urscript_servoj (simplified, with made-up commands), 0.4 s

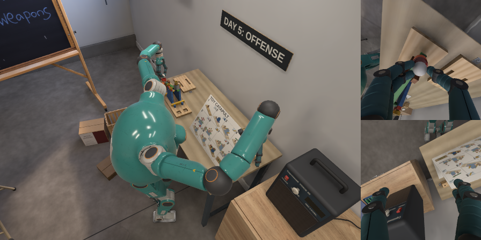R joints 127 71 -78 86 118 -111 -42, 453 -239 429, 0 0 -100, 0 100 0, 126, tips 0 -75 146, 12 74 147, -12 74 147. L joints 142 136 -142 43 -67 99 -16, 91 739 118, 13 -38 -92, 65 73 -21, 23, tips 0 20 146, 12 -20 147, -12 -20 147. Torso joints 464. Base. Camera 105 -731 1204, 6 66 -75, 100 -9 -1
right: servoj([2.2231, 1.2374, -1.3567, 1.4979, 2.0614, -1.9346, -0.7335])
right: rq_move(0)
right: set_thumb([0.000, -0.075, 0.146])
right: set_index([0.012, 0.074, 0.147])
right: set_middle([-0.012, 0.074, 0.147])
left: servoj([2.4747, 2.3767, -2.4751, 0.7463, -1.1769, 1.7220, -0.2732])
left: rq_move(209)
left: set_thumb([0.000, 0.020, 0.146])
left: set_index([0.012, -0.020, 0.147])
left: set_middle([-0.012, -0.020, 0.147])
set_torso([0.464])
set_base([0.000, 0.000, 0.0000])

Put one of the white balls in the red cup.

left: servoj([2.4733, 2.4004, -2.4840, 0.7918, -1.1787, 1.6919, -0.2525])
left: rq_move(239)
left: set_thumb([0.000, 0.015, 0.145])
left: set_index([0.012, -0.016, 0.146])
left: set_middle([-0.012, -0.015, 0.146])
